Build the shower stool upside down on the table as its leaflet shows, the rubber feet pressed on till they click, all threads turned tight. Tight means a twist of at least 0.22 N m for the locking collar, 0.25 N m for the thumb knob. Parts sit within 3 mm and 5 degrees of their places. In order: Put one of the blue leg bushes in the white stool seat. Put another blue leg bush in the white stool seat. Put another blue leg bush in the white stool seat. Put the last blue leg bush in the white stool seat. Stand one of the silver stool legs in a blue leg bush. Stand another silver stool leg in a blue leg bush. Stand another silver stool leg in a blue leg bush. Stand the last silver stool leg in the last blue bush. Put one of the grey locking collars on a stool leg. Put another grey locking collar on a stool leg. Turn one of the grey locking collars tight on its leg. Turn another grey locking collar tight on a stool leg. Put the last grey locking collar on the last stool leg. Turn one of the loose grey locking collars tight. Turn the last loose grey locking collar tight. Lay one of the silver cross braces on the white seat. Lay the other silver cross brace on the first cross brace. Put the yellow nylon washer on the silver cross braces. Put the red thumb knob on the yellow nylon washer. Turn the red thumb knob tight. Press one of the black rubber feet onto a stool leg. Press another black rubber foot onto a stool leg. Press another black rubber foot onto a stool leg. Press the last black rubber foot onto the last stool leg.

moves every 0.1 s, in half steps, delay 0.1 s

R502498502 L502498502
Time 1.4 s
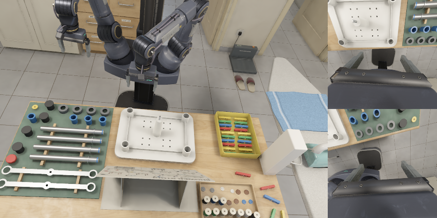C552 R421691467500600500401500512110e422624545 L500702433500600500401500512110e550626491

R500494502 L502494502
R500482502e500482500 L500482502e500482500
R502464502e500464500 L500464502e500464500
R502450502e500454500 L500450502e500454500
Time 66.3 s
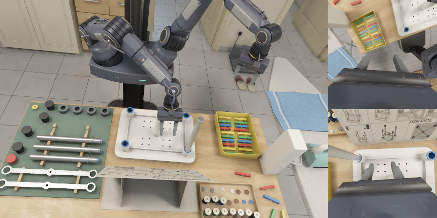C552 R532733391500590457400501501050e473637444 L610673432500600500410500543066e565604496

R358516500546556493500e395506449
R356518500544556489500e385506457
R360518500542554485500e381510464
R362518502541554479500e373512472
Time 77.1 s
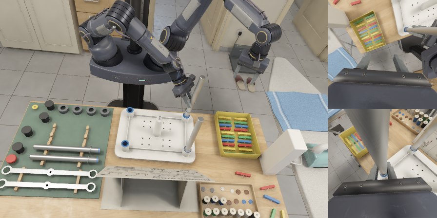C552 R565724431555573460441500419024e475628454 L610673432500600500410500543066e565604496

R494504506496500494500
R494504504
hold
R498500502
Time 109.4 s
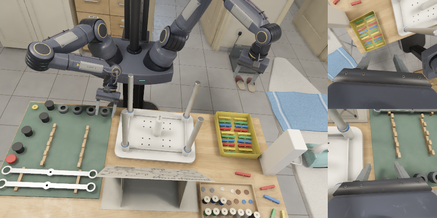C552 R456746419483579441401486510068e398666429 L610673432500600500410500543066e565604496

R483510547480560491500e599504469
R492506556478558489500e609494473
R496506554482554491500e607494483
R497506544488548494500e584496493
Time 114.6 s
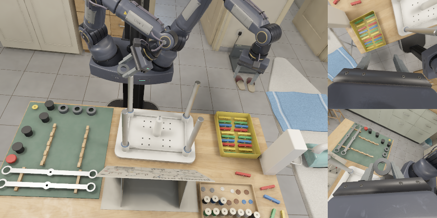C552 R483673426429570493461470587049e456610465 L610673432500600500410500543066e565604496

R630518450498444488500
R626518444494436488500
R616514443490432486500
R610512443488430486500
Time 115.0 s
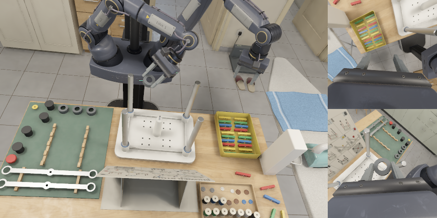C552 R510675416443576469430474566049e473617466 L610673432500600500410500543066e565604496

R602508443488430486500
R598502441488430486500
R594498441488430486500
R592496441490432484500
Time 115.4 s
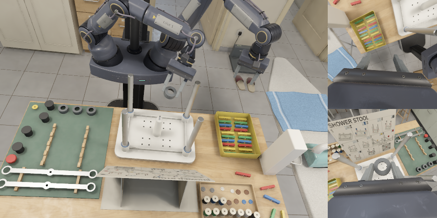C552 R532677404473576442405486526049e475619466 L610673432500600500410500543066e565604496

R590492439490432484500
R586490439492434486500e479520451
R574490446494442488500e484528447
R564490450496448490500e490534448
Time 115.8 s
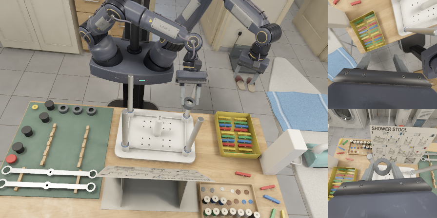C552 R551675391510573433402495480049e473622460 L610673432500600500410500543066e565604496

R549494459498458492500
R533504471498468496500
R516518484498480498500
R504524496500490498500
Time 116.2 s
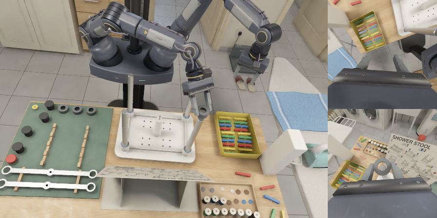C552 R562674381534571439413499451049e471628451 L610673432500600500410500543066e565604496

R498518502
R496506502
hold
hold
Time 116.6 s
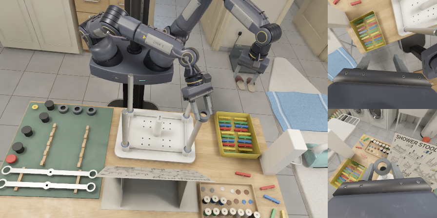C552 R563678381537571440415500447049e470629449 L610673432500600500410500543066e565604496

hold
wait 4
R498512504
R496526504
R496530504
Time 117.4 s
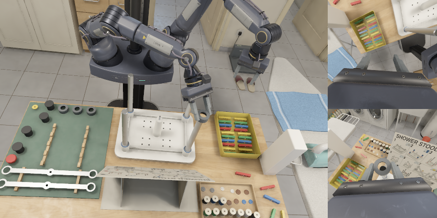C552 R563680381537571440415500447049e470629449 L610673432500600500410500543066e565604496

R496524504500500498500
R496516506
R496508504
hold
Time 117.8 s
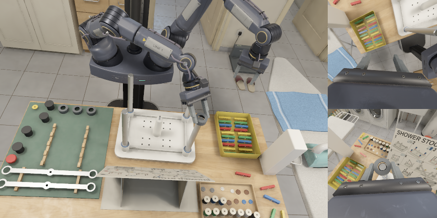C552 R563685381537571440415500447049e470630449 L610673432500600500410500543066e565604496

R498500502
hold
R498500502
R498502502
R498504502
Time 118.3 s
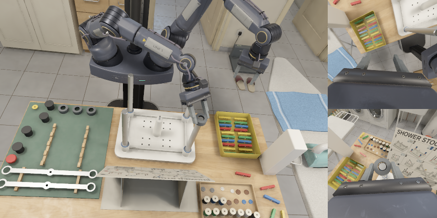C552 R563685381537571440415500447049e470630449 L610673432500600500410500543066e565604496

R498504502
R498504502
R496506502
R496508502
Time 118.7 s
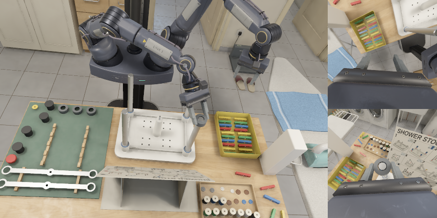C552 R563687381538571440415500447049e470630448 L610673432500600500410500543066e565604496

R498506502
hold
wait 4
R496496504
hold
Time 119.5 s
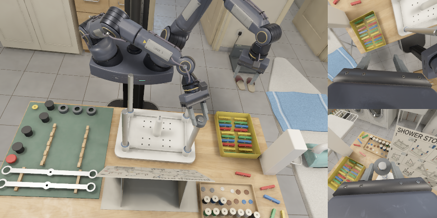C552 R563688381537571440415500447049e471631448 L610673432500600500410500543066e565604496

hold
hold
R498524502
R498554502
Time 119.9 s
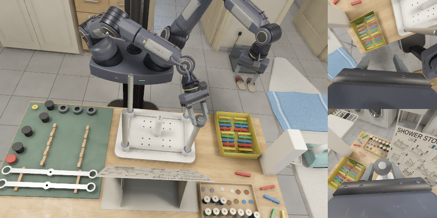C552 R563688381538571440415500447049e470630448 L610673432500600500410500543066e565604496

R498586502
R498600502e522532487
R498604502e526536489
R496608504e532540491
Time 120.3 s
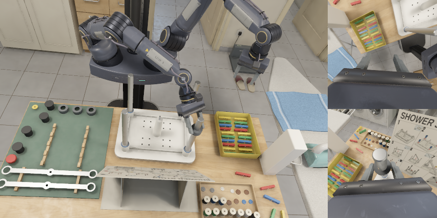C552 R563707381537571440415500447049e474635447 L610673432500600500410500543066e565604496

R498608504e536544495
R498604504e538548497
R498592502e534546499
R496576502e530542501
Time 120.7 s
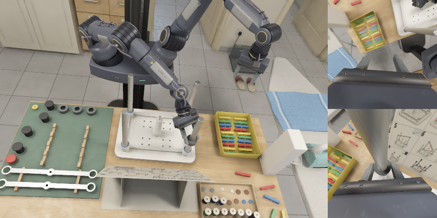C552 R563730381537571440415500447049e481643445 L610673432500600500410500543066e565604496

R498554502e522532501
R498542502e518528501
R498534502e514524500
R496528502e510520500
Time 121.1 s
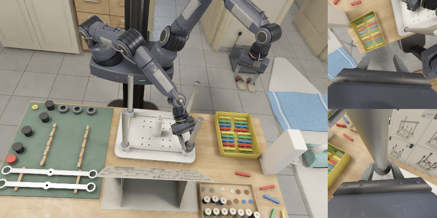C552 R563741381537571440415500447049e486650446 L610673432500600500410500543066e565604496

R498520502e508516500
R498514502e506512500
R498508502e502508498
hold
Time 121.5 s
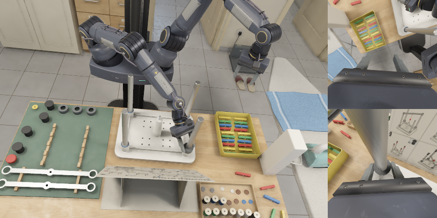C552 R563746381537571440415500447049e488654446 L610673432500600500410500543066e565604496

hold
hold
R498500502500500500515
hold
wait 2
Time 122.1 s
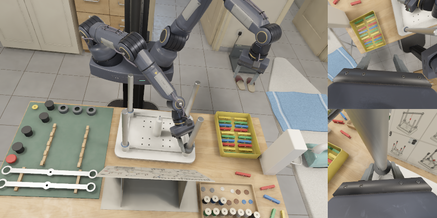C552 R563746381537571440415500447049e488654446 L610673432500600500410500543066e565604496

hold
hold
hold
hold
R483490524
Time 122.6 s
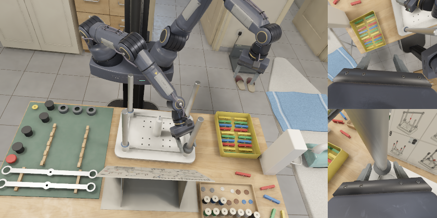C552 R563746381537571440415500447064e488654446 L610673432500600500410500543066e565604496

R469478543500500500504
R459456541500494502500
R451440527502490504500
R426424512504490508500
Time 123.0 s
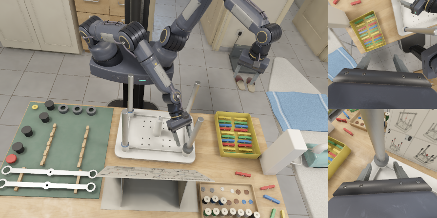C552 R556740388538571441417499445064e487645450 L610673432500600500410500543066e565604496

R402420505508490512500
R380428506510490516500
R368444514511490518500
R361460522515486518500
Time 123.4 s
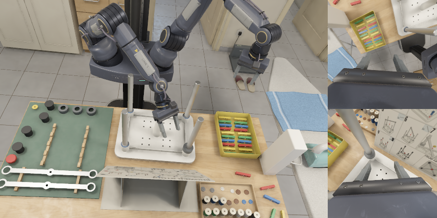C552 R536725390536578448421495439068e468628449 L610673432500600500410500543066e565604496

R361472528518484517500
R361484530520480513500e344488483
R359492534520476511500e340502489
R365500536520476507500e346514497
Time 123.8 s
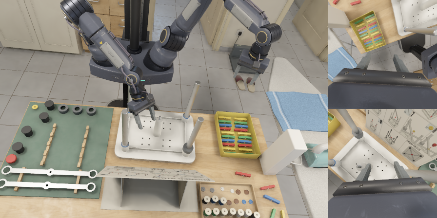C552 R507720396533587463430496429068e437620447 L610673432499600500410500543066e565604496

R373504540520476503500
R375508542520474501500
R379512542516474496500
R379518542514478494500
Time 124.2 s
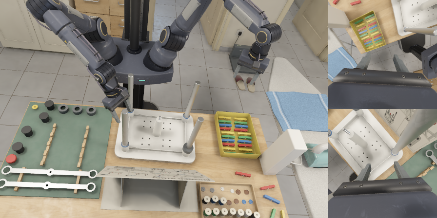C552 R481721405536591480443505418068e408623449 L610673432500600500410500543066e565604496

R383522542510482490500
R387526543504486488500
R395528543498490486500e400540567
R399532543494494486500e404542577
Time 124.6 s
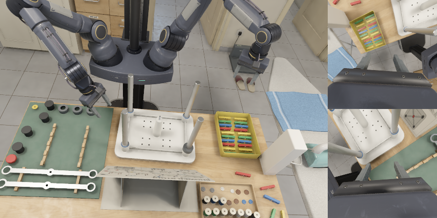C552 R457726414545589490454513412068e384629460 L610673432500600500410500543066e565604496

R405534541490498486500
R409538539484504484500
R413540539482510483500
R415548543480514485500
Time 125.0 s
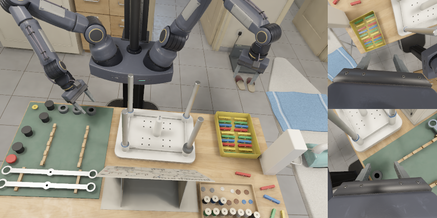C552 R438734422554582482456510411068e366639478 L610672432500600500410500543066e565604495

R419554544478516485500
R431556542480514487500
R447554538484512492500
R467550529490508496500
